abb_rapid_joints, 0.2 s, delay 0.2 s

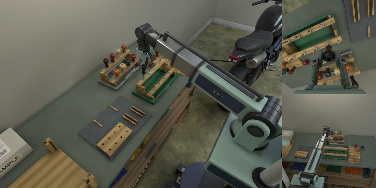R joints 8 101 96 96 0 -100 12, 685 -90 1069, 0 0 -100, 34 94 0, 34. Torso joints 685. Base. Camera 210 593 1732, 40 -55 -74, -81 -58 -1
MoveAbsJ [8.1,100.7,95.9,95.9,0.2,-100.5,11.6], vmax, fine, tool0;
g_MoveTo 33.5;
Set_torso [685.0];
Set_base [0.0,0.0,0.0];

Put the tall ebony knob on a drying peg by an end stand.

MoveAbsJ [8.2,99.7,94.7,94.7,0.4,-99.3,11.5], vmax, fine, tool0;
g_MoveTo 23.7;
Set_base [-0.3,0.0,0.0];
